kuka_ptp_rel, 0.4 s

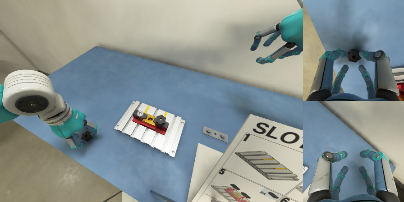R joints 58 82 -82 127 -139 61 21, 432 -376 244, 49 -11 -86, -53 -83 -20, 43, tips 0 -28 123, 28 0 123, 0 28 123, -28 0 123. L joints 22 37 -57 103 -141 84 63, 318 212 37, -1 0 -100, 100 7 -1, 40, tips 0 27 123, 26 0 122, 0 -26 122, -27 0 122. Torso joints 643. Base. Head -6 52. Camera 150 -8 410, 61 -6 -79, -10 -99 0

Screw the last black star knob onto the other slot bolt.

L: PTP_REL {A1 -0.48, A2 -1.10, A3 -0.82, A4 -3.22, A5 -1.00, A6 -2.47, A7 -0.96}
L: GRIP(44.1)
